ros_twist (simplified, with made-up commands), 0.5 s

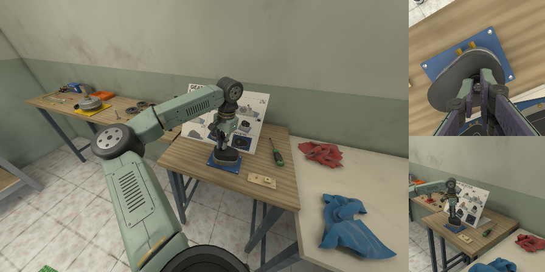R 689 -76 952, 0 0 -100, 74 67 0, 7. Base. Camera 242 1 1357, 78 1 -62, 1 -100 0

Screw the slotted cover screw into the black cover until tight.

twist: {linear: {x: -0.001, y: 0.000, z: 0.000}, angular: {x: 0.00, y: 0.00, z: -0.01}}
gripper: {position: 0.016}
cmd_vel: {linear: {x: 0.000, y: 0.000}, angular: {z: 0.000}}
